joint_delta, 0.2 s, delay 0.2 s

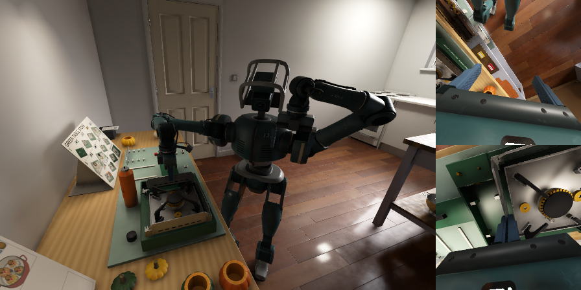R joints 108 57 -92 105 -77 100 -86, 437 -268 143, 0 1 -100, 71 70 0, 2. L joints 155 42 -110 106 142 -102 62, 308 171 327, 0 0 -100, 0 100 0, 110. Torso joints 313. Base. Camera 991 194 618, -83 -37 -42, -42 91 2

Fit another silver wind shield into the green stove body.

R498501499500498499499498
